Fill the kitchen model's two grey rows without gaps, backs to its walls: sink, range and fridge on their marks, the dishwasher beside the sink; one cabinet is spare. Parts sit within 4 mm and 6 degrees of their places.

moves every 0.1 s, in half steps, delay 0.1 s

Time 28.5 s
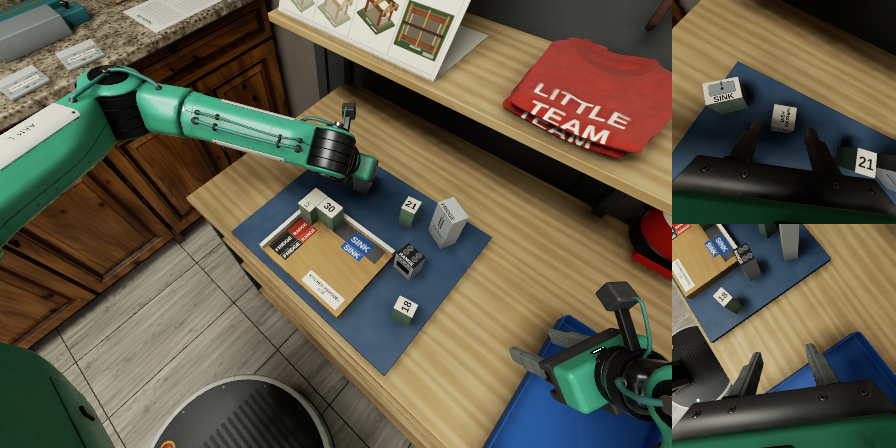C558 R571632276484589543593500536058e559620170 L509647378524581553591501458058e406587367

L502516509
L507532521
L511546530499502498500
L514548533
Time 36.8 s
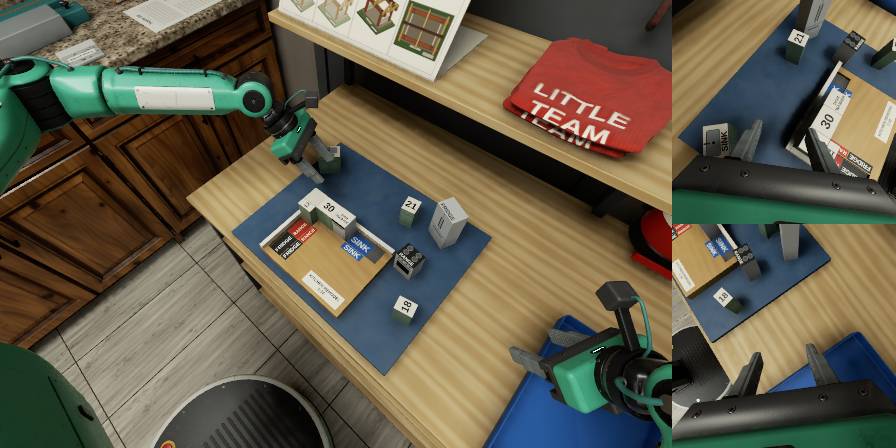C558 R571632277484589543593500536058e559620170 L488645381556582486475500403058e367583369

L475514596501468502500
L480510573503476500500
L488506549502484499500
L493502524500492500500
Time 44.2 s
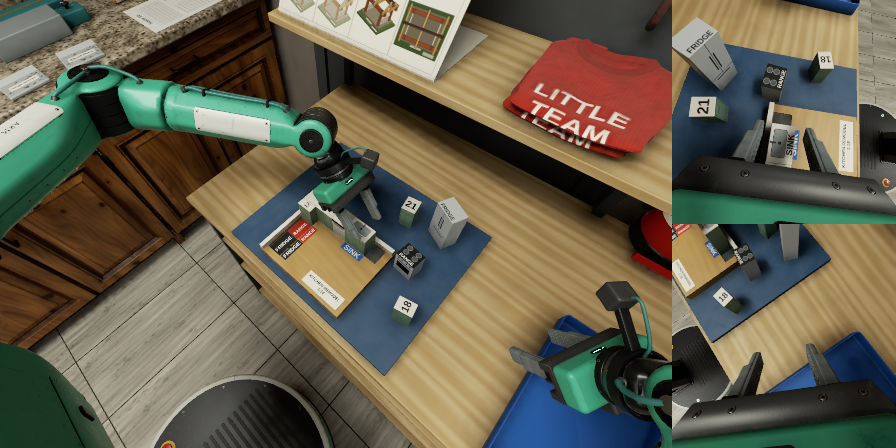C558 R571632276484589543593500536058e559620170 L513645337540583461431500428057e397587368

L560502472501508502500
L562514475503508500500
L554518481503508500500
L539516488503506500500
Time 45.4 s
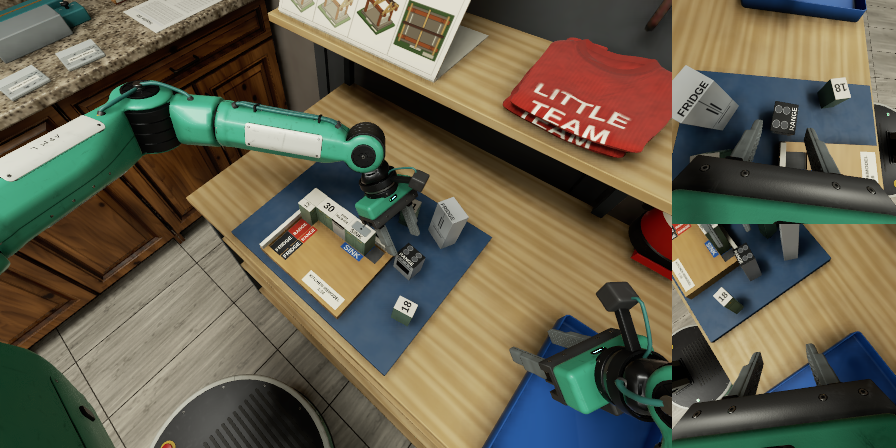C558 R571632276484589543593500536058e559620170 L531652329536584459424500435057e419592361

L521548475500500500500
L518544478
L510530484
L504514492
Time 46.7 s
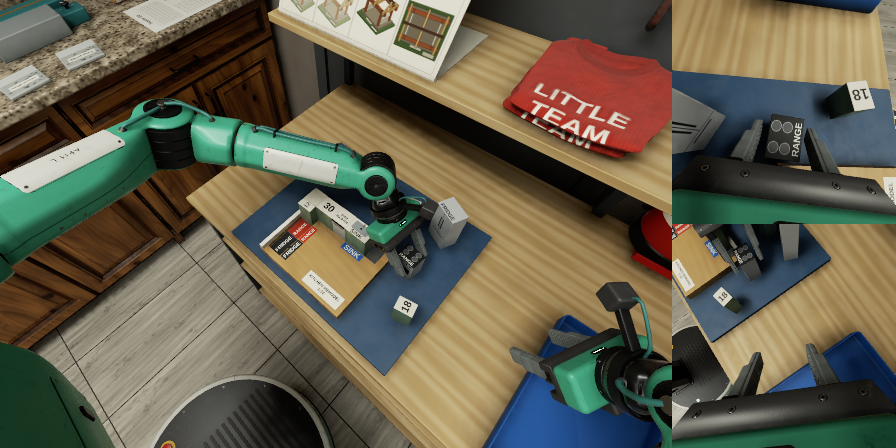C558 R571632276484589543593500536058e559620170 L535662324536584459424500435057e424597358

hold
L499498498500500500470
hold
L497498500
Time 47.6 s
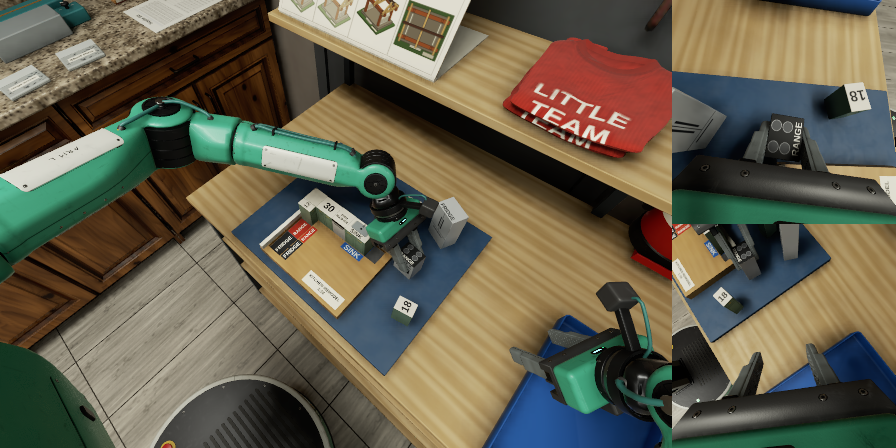C558 R571632276484589543593500536058e559620170 L535659324537583459426500433037e423594359

L477434498497474500500
L470438501497468500500
L462444508496464501500
L458454512497464503500
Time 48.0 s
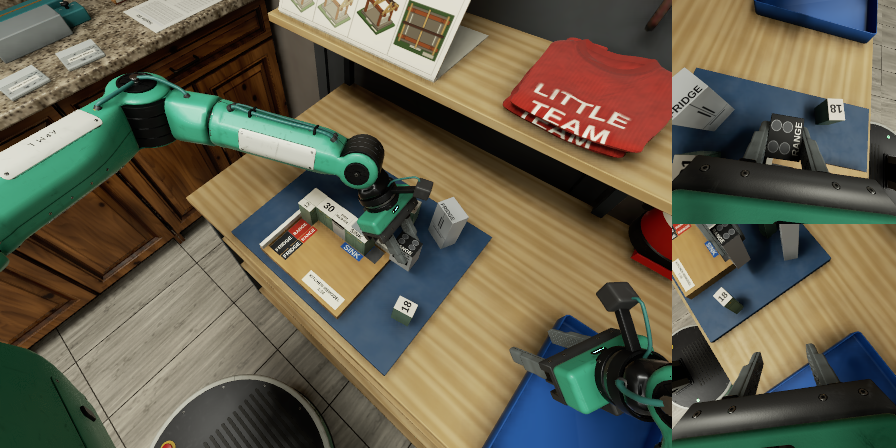C558 R571632276484589543593500536058e559620170 L530645324545583466441499419037e414585365

L453462513497466503500
L452468514498466501500
L449476516498464501500e452470514
L446482519497464503500e451472512
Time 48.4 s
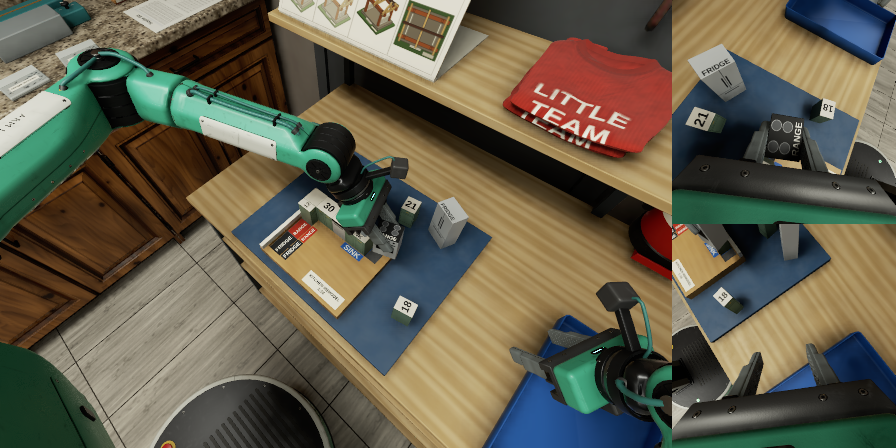C558 R571632276484589543593500536058e559620170 L521638327552583478465497407037e403578369

L446486519497464503500
L443492519498464504500
L443492519500464503500
L443496519500464503500
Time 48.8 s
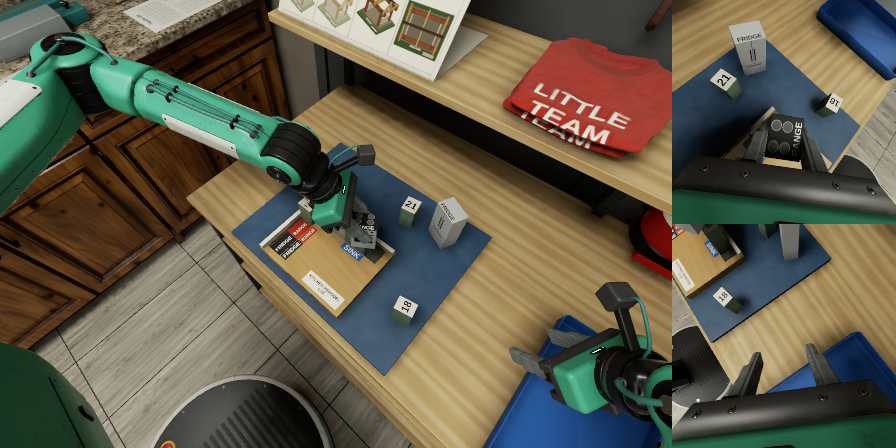C558 R571632276484589543593500536058e559620170 L509636331554583491491496401037e392575370

L443500516497466503500
L443504516497466503500
L443508516498464501500
L443512516498464501500e462506501
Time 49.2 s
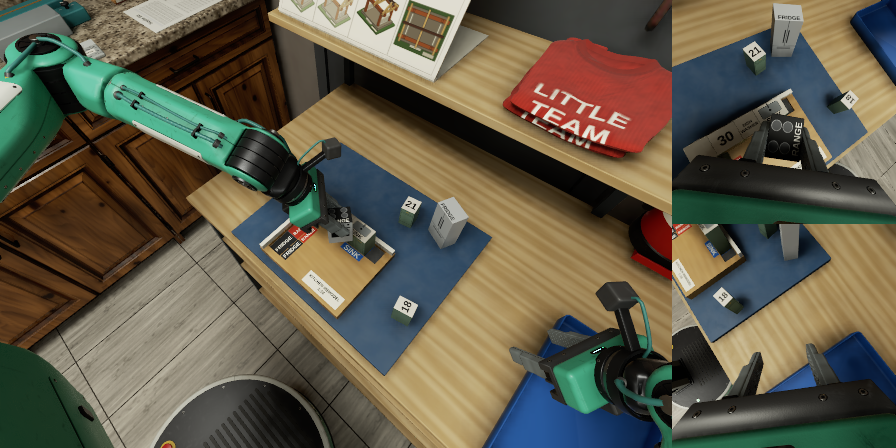C558 R571632277484589543593500536058e559620170 L497636335554584505517494402037e382576371

L444514517498464501500
L447518518498464501500
L447524520498464501500
L451528525500464500500
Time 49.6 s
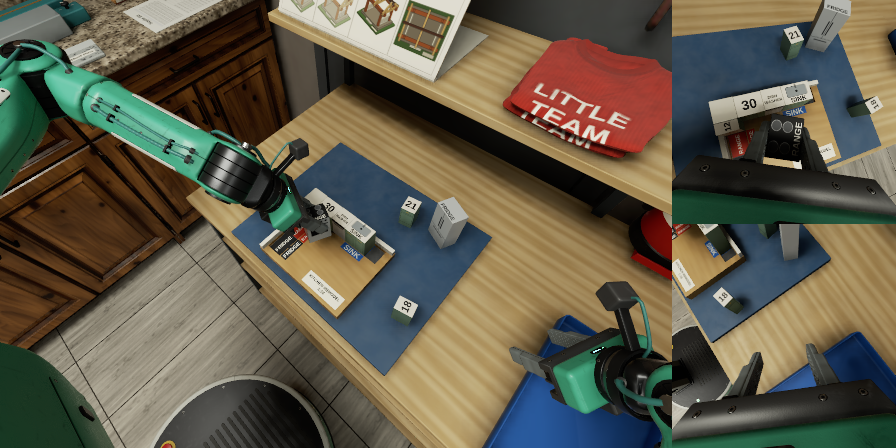C558 R571632277484589543593500536058e559620170 L486640339551584518543493410037e375579370

L456530531500464497500
L460532533500466497500
L467532535502468499500e485514497
L474534534502474499500
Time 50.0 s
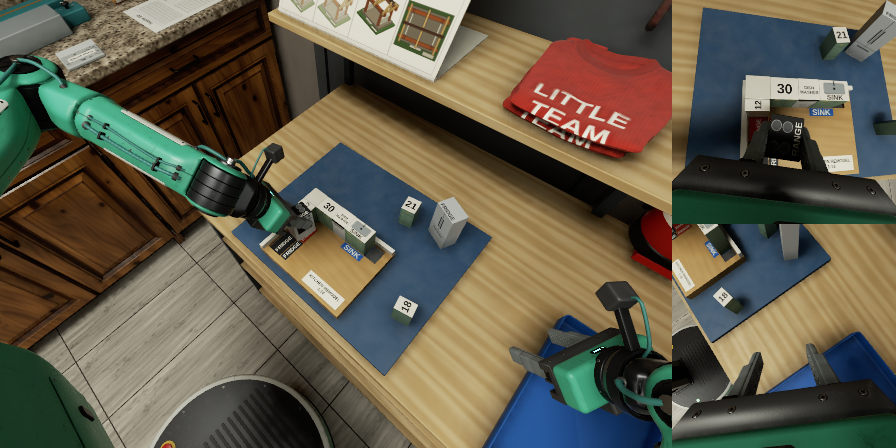C558 R571632277484589543593500536058e559620170 L477647346546584530564492424037e369583369

L483534527502482499500
L490534519502490499500
L495524509502496499500
L497510503
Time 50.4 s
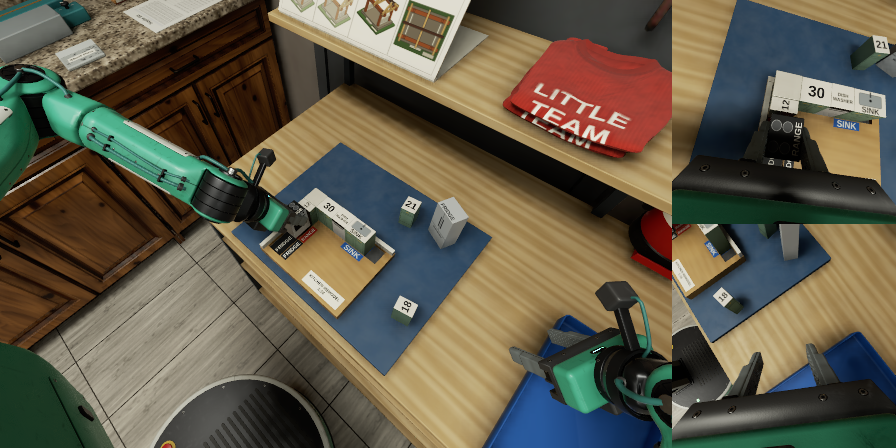C558 R571632277484589543593500536058e559620170 L474654351542583536573492432037e368587369

L499500498
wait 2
L499498498
hold
L500498497
hold
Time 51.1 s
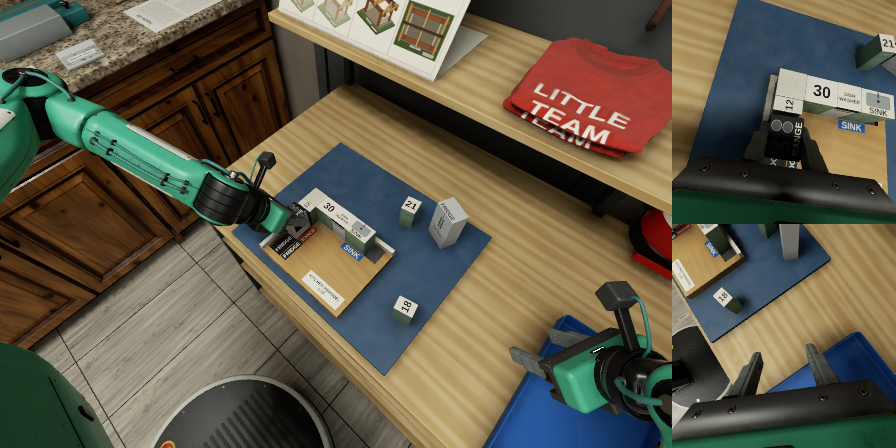C558 R571632277484589543593500536058e559620170 L474655351543583537573492432037e368587369

hold
hold
L497500505
L496500511499498498500
L499502511
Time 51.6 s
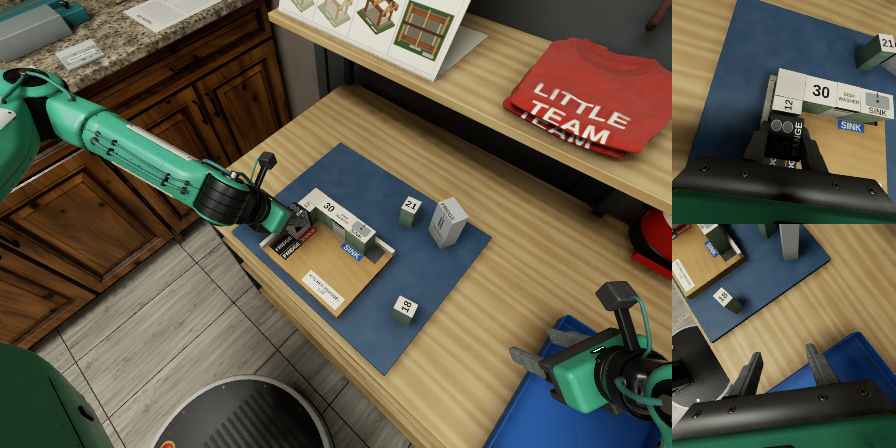C558 R571632277484589543593500536058e559620170 L474655352543583537573492432037e367587368

L498504507
L498506504
L498508501
L499510498504498505500
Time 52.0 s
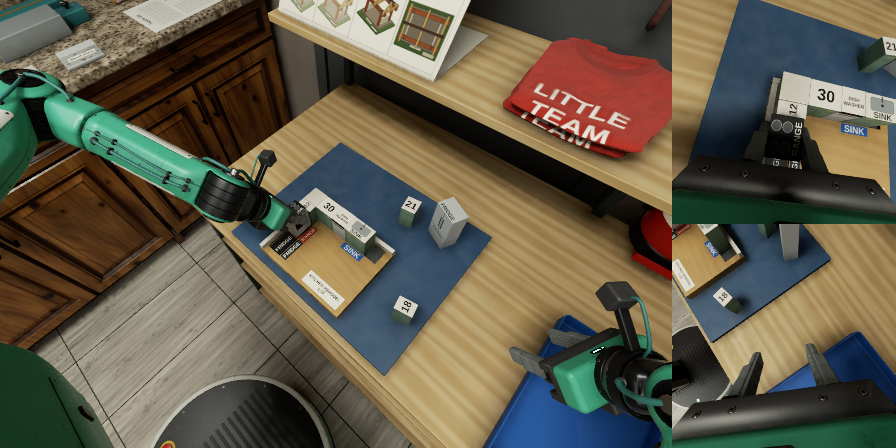C558 R571632276484589543593500536058e559620170 L474656353543583536573491432037e367588368

L499508498506500508500
L500506497508500509500
L502504499509500508500
L500504497
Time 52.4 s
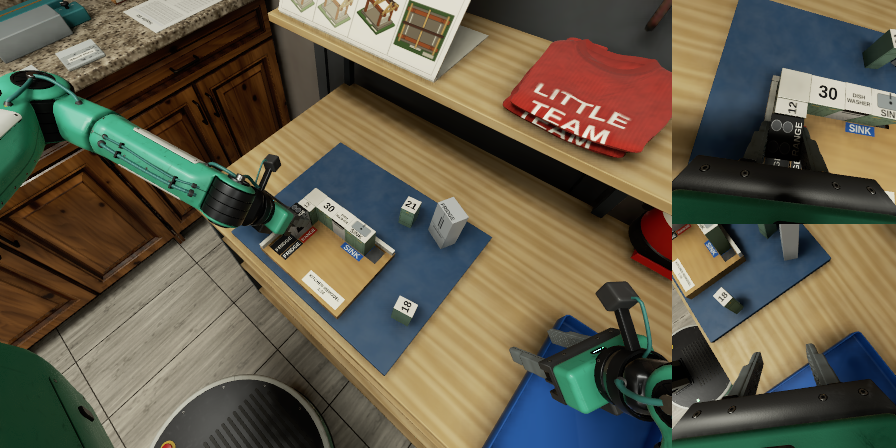C558 R571632276484589543593500536058e559620170 L474658353539583540574498432037e372589369

L499500498501500502500
hold
hold
L499498498500500500513
hold
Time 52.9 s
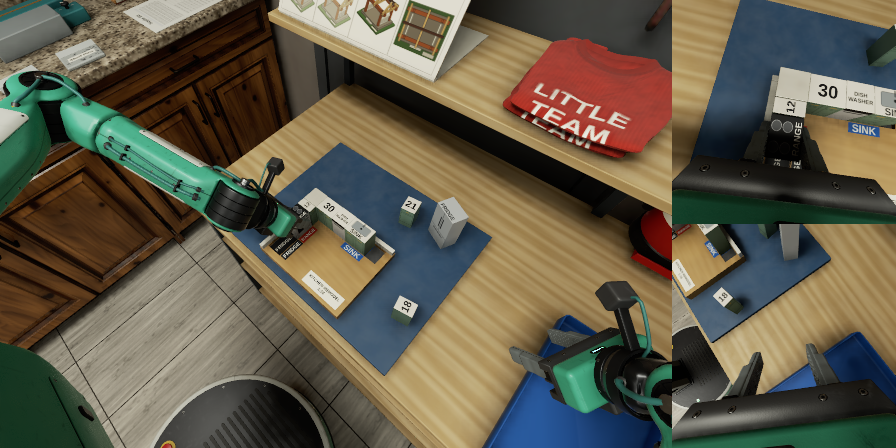C558 R571632277484589543593500536058e559620170 L475659353538583541574500432037e372589369

hold
hold
R498498501 L499496498
R495496519 L499480498
R490492542 L499460498e501476504
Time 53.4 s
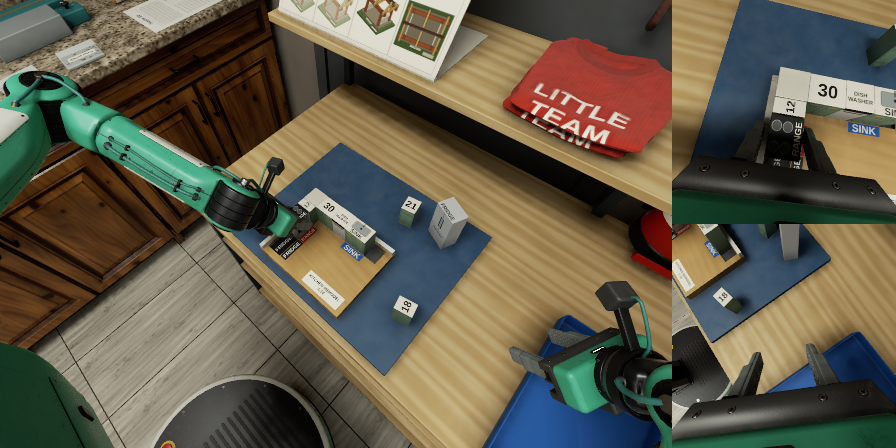C558 R571632277484589543593500536058e559620171 L475658353537583541574500432050e372588369

R485490567 L497438500e501464504
R480488586 L499426498
R479490600 L507434489500498500500
R477494604 L516450479
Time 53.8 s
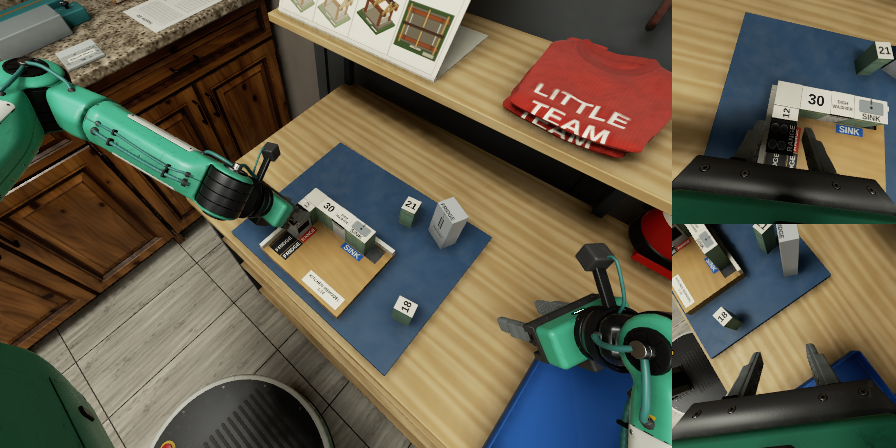C558 R568630293483589543593500536058e560620189 L475645353538583541574500433050e372582370

R478500606 L531468462500496500500
R478504606 L543478449502494499503
R480512605e476496600 L556484436503494500500e604502497
R480518602e471496597 L564484427501494502504e619502490
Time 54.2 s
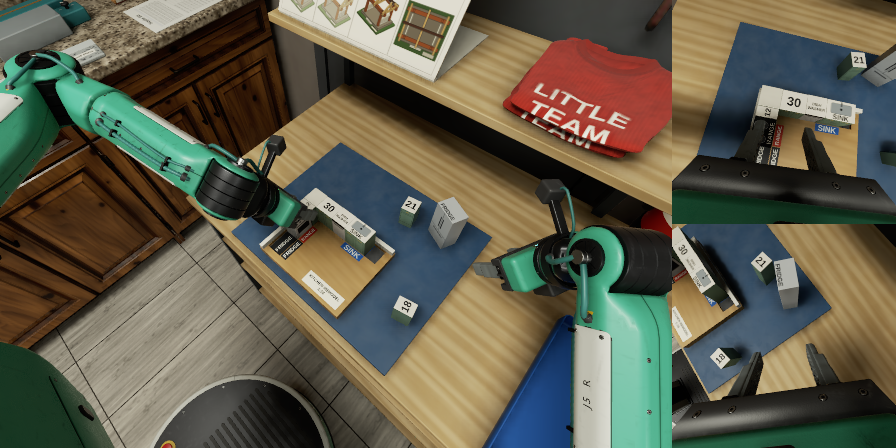C558 R563631316483589542593500536058e557619211 L482639344536583543576500435053e388581370

R480520595 L567488421500492500500e621508483
R482520585 L567494421502492499500e619514475
R487516565 L566498420502494499500e617514466
R492510543 L567504421502492499500e613516458
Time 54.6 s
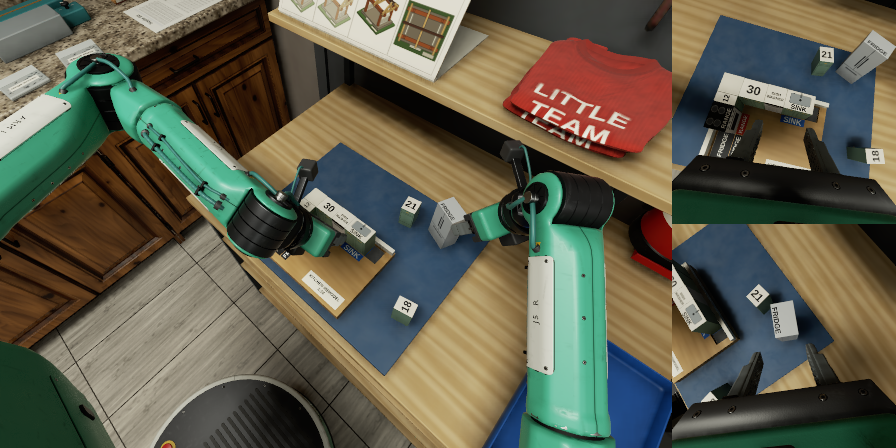C558 R559636336483589542593500537058e551617227 L497637328534582545579501439056e414583365

R497504521 L566512423502492499500e607524451
L566518423500494500503e599522447
L564522424500494500500
R497498497 L563526425502492499500
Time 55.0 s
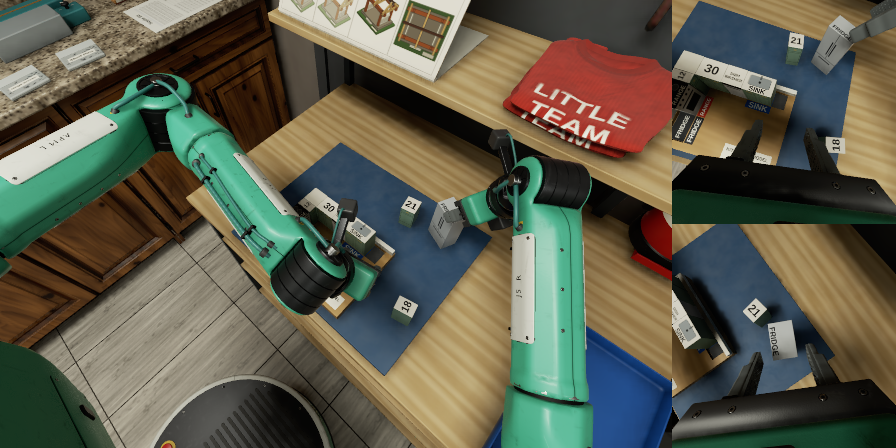C558 R559637340484589543593500536058e550616230 L512640311531582547583501444059e436588353

L558528432502494499500
L551526440500496500500e563524441
L538520455499496498500e544512456
L524514470
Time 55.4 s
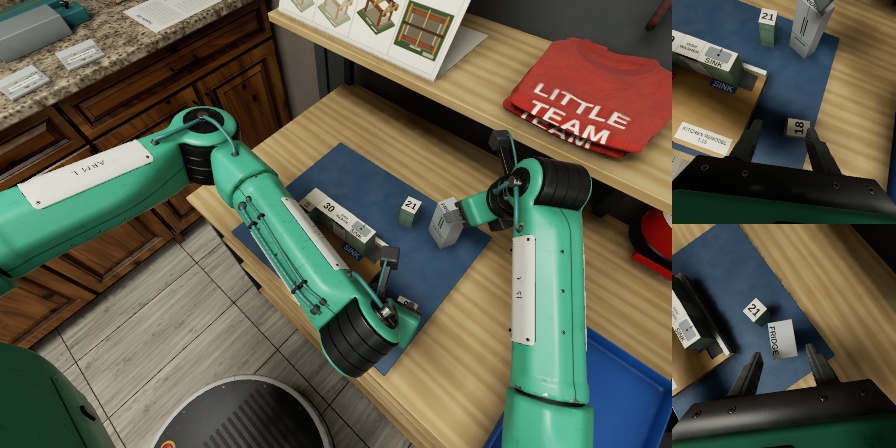C558 R559637340484589543593500536058e550616229 L524646297529582550585501448059e450593341

L510506487
L501500494502500499500
hold
L497498500500500500500
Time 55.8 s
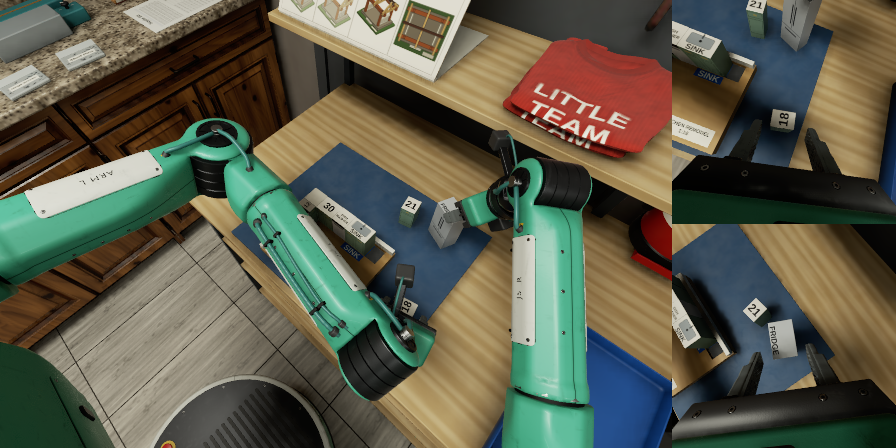C558 R559637340484589543593500536058e550616229 L526648294529581550586501449059e452594339

L500500503
L505514512
L508528522499498498500
L511542530
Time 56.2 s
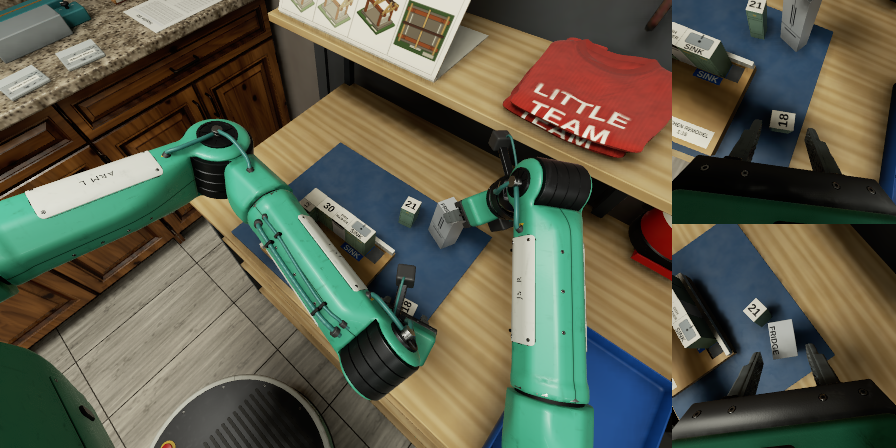C558 R559637340484589543593500536058e550616229 L527650296529582550586501449059e451595339

L515548531
L513542525
L510530518e497508500
hold
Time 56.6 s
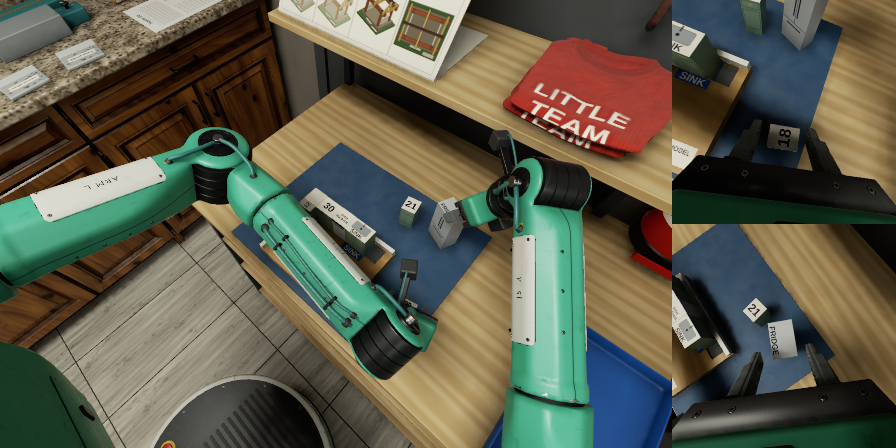C558 R559637340484589543593500536058e550616229 L530658302529582550586500449059e450599339

L498502501
hold
hold
hold
L499498498500500500468
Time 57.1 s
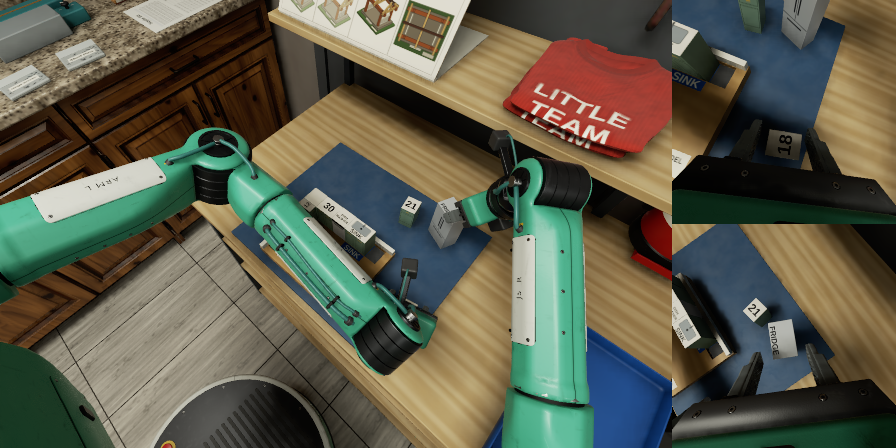C558 R559637340484589543593500536058e550616229 L531660303529582550586500449059e449599340

hold
hold
hold
L497496500
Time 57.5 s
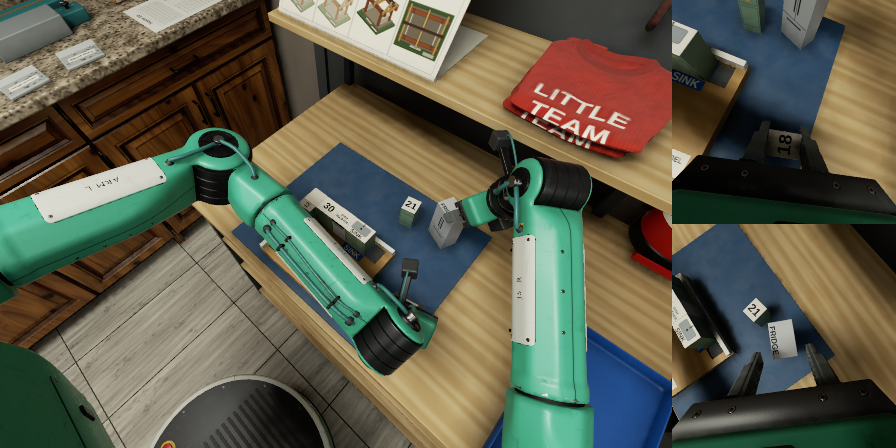C558 R559637340484589543593500536058e550616229 L531660303529582550586500449037e450599339

L497482503500502500500
L498468504500506500500
L498466507499512498500
L496474511499520498500
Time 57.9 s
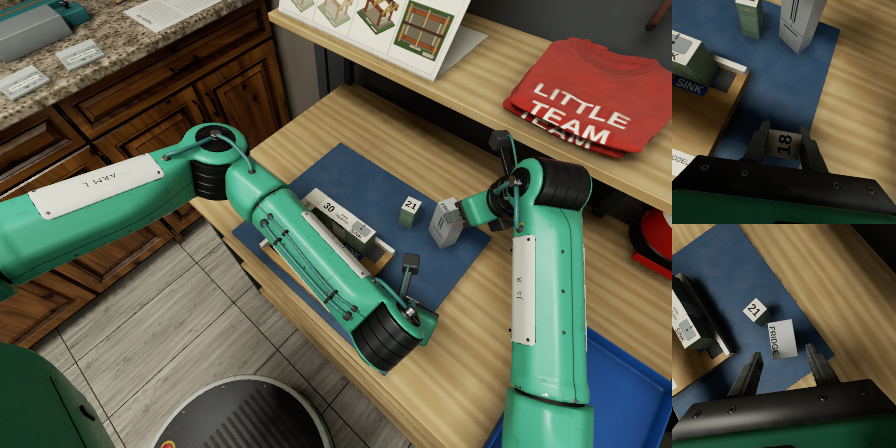C558 R559637340484589543593500536058e550616229 L531656303531582548584500445037e448596342

L494478515499526498500
L493478516499532498500
L494476518499536498500e462470539
L494478518499536498500
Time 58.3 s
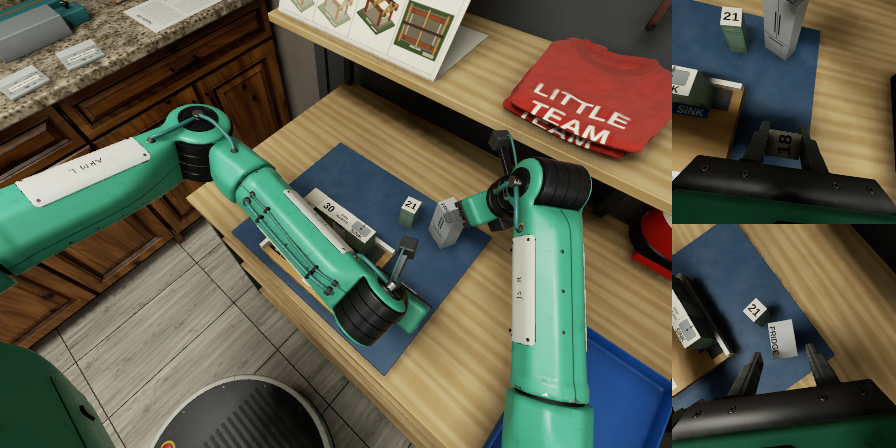C558 R559637340484589543593500536058e550617229 L530651307542582539569499428037e441591349

L494478515499536498500
L494480515499536498500
L494482518499536498500
L493484516497536500500
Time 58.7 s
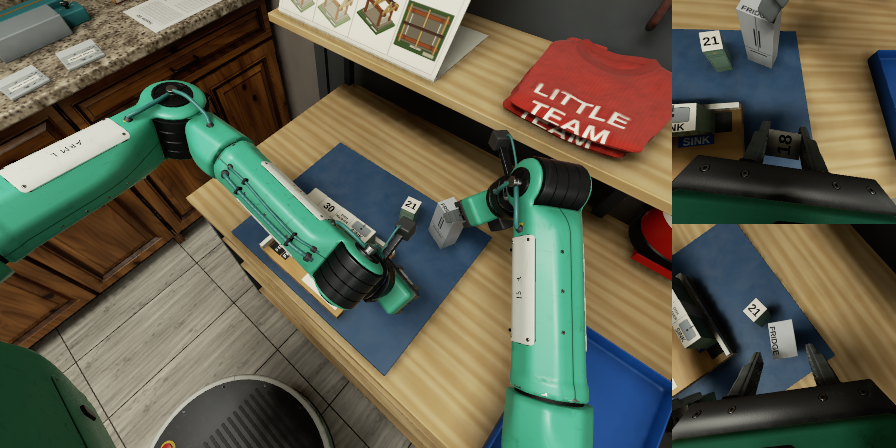C558 R559637340484589543593500536058e550617229 L529647311551582526547498412037e432587357

L494484515497534500500e459476526
L494486515499534498500e464474522
L493488514499536498500
L493492514497536500500
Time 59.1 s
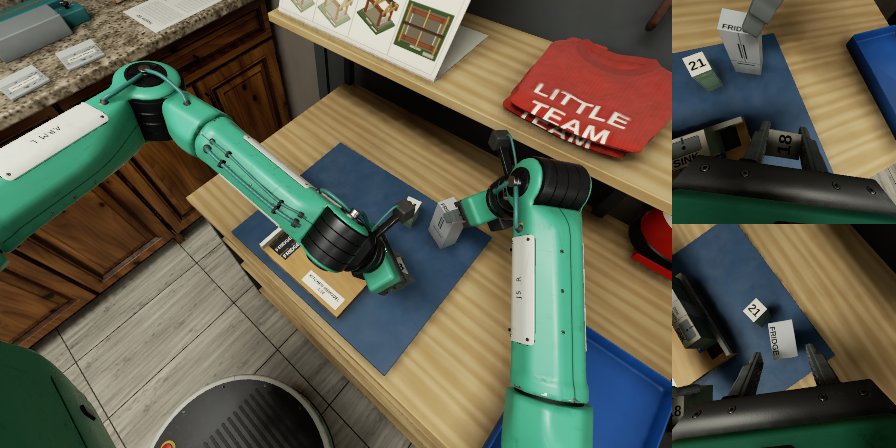C558 R559637340484589543593500536058e550617229 L528645314556582510523496403037e423582362

L493492514497536500500
L493494514499536498500
L491496515499536498500
L491498515500536500500e481482508
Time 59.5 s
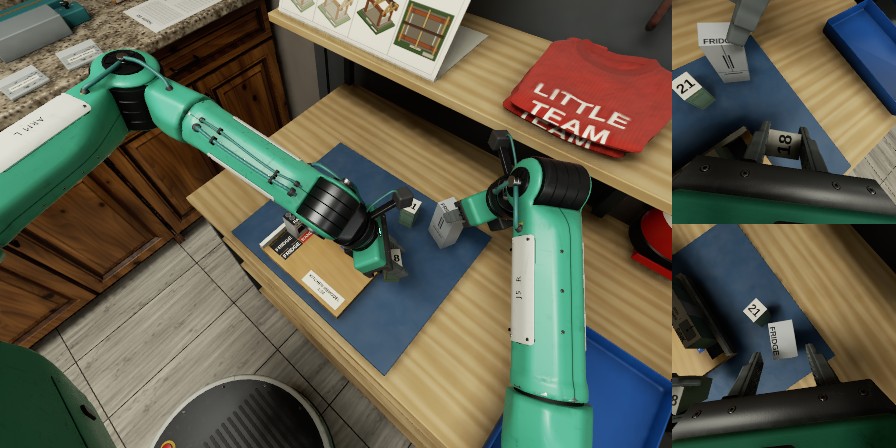C558 R559637340484589543593500536058e550617229 L527644317557582493496495400037e416579365

L491500515500536500500e482486507
L493500514497536500500e484496506
L490504513497536500500e485506504
L489506515500536500500e491512502
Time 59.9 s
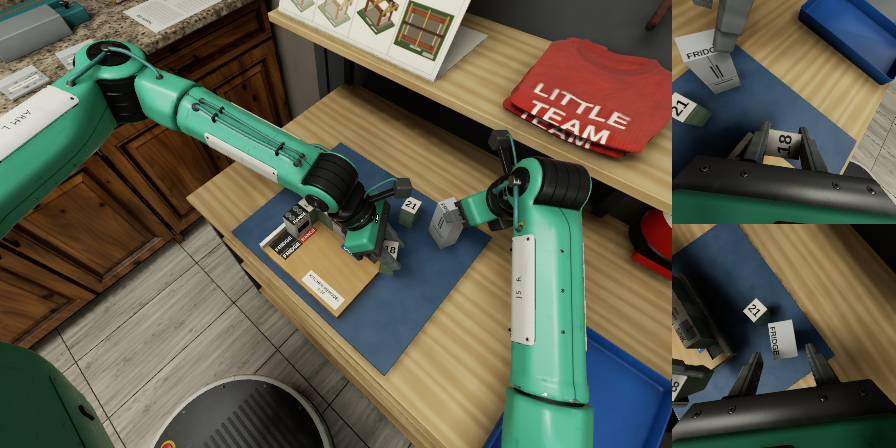C558 R558637340484589543593500536058e550616229 L525645321553582477470493405037e412577366

L489506515500536500500e493520501
L489508515500536500500e494526499
L487510516500534500500
L484512516500534503500
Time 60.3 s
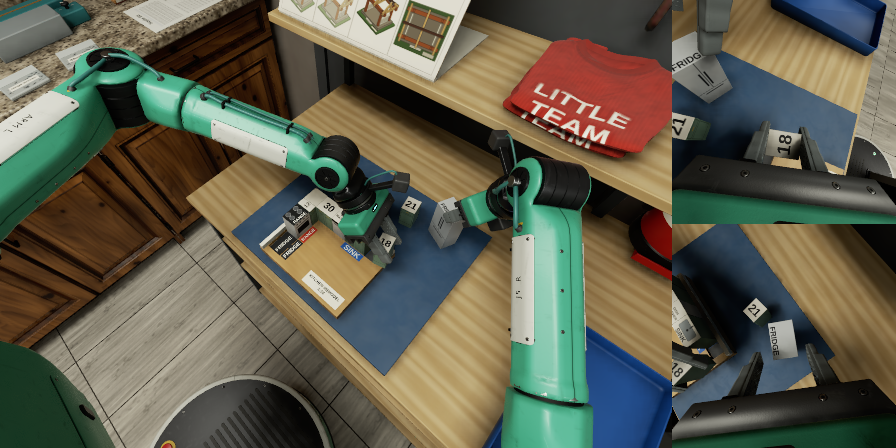C558 R558637340484589543593500536058e550616229 L523647324545582464446493416037e410581366

L486514514500528503500
L489518512500522500500
L493524511502514499500
L495528509
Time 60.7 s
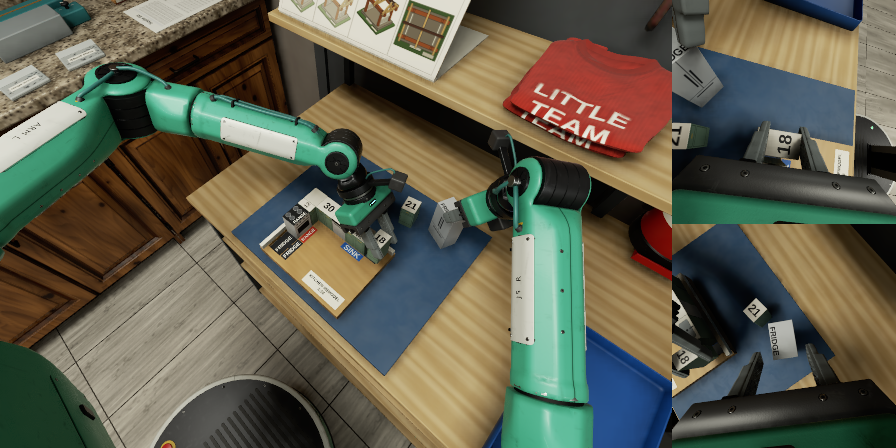C558 R558637340484589543593500536058e550616229 L521652327537582457433492426037e410587366

L498518504501502502500
hold
hold
hold
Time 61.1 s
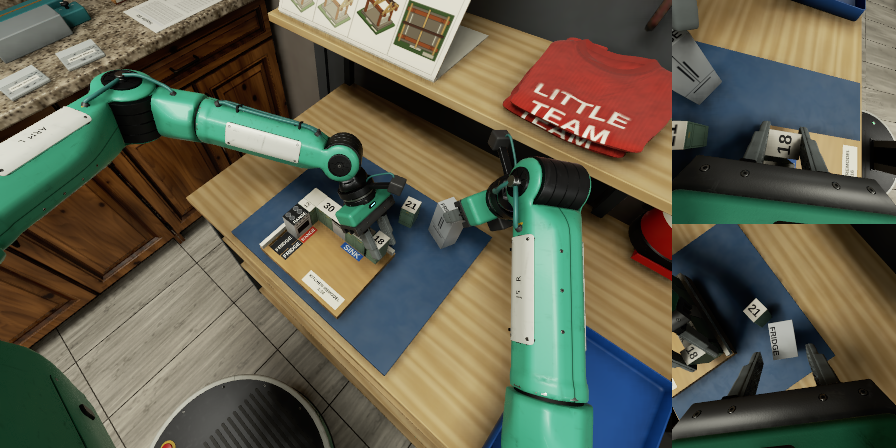C558 R559637340484589543593500536058e550616229 L521654328536583457432492427037e410588365

R499498498 L495498504
L495500509500502500500
L496502511
L499504508
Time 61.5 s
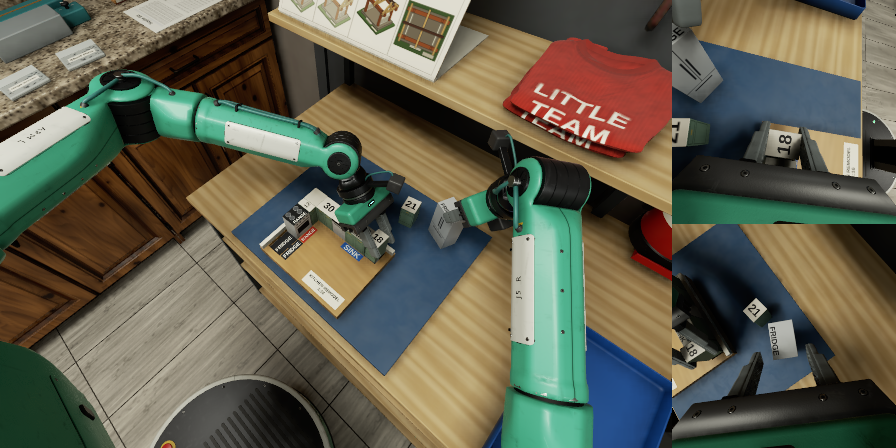C558 R559637340484589543593500536058e550616229 L520655330536583456432491428037e410589365

L498506504
L497508500e504500499
L496508498503500497500
L496508498506500495500
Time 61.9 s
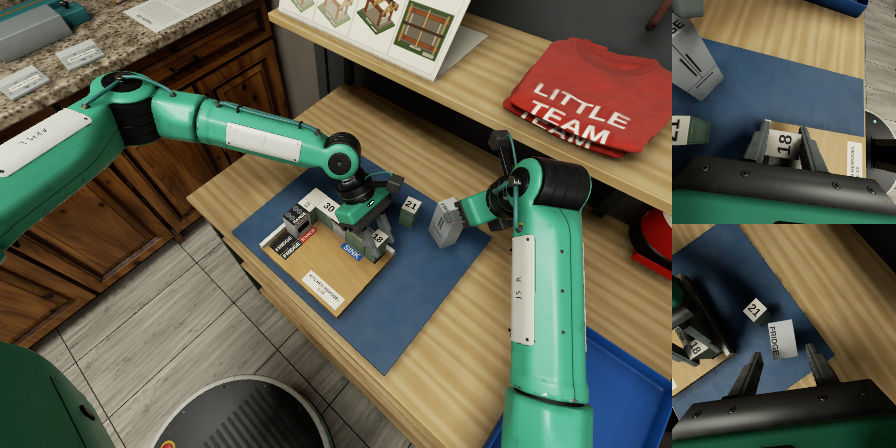C558 R559637340484589543593500536058e550617229 L520656330537582457432492427037e410589366

L495506497509500492500
L493504495511500491500
L495502497
hold
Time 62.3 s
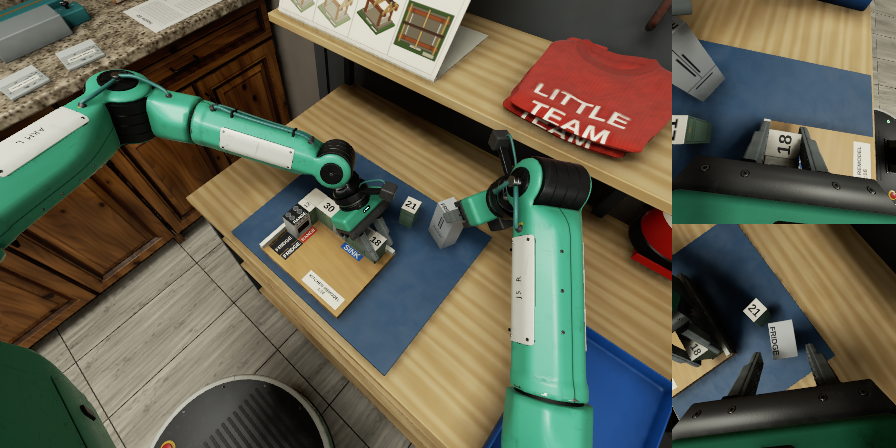C558 R559637340484589543593500536058e550617229 L519658329541583462432500427037e408588366

hold
L497500500501500502513
hold
L499498498
hold
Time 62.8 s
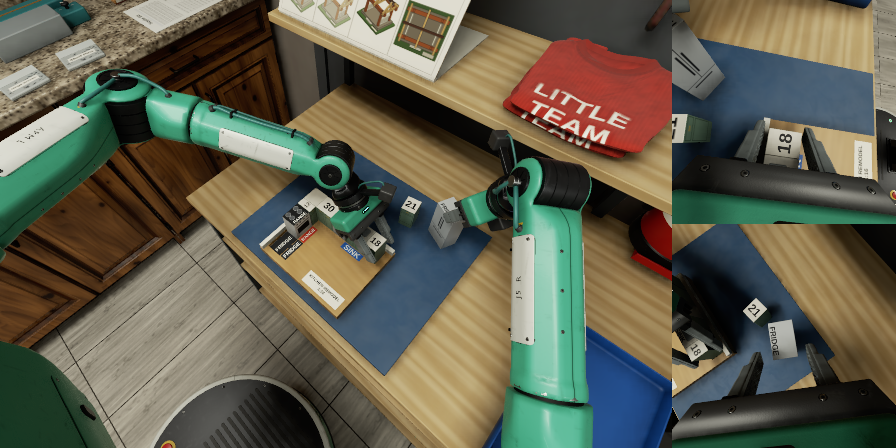C558 R558637340484589543593500536058e550617229 L519658330541583462432500427050e408588366

R499494496503500500500 L499486496
R497488490507500502500 L499468498
R500486484511500504500 L494450499
R504492483515500506500 L487440500e488468507
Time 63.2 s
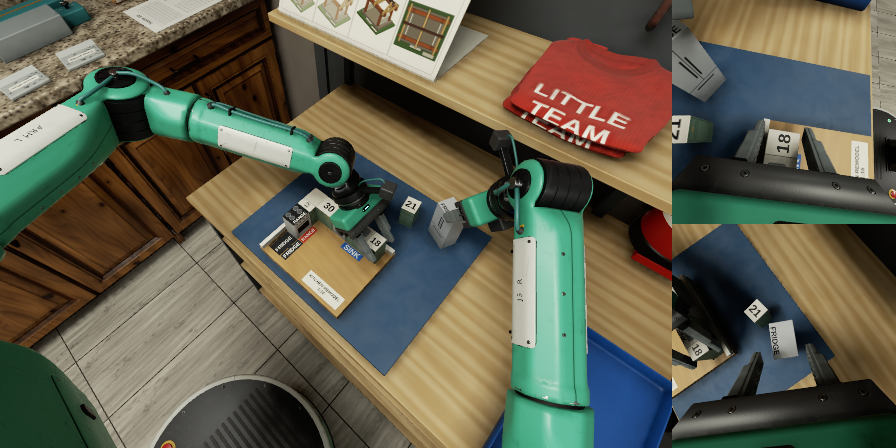C558 R558636339483587545593500536058e551618226 L519654330541583462432500427050e407586367

R504498486515500506500 L468442503504500505500
R504504489509500505500 L447456508506500508500
R503502495505500503500 L426468514510502510500
R502502499 L408472521513502513500
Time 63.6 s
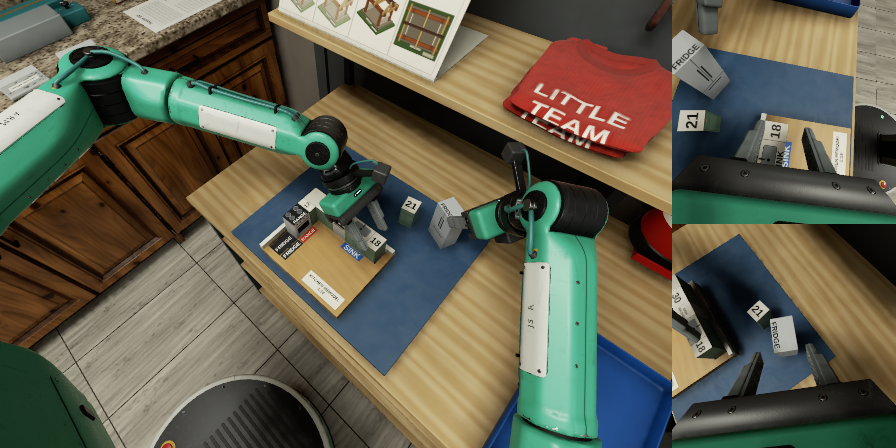C558 R560636337479582553593500536058e551622222 L511643331538586465432500427050e398577369

L399472526513500515500e431460510
L396476531513500515500e430462509
L397480536514500517500e427468503
L399484541514500517500e428474500
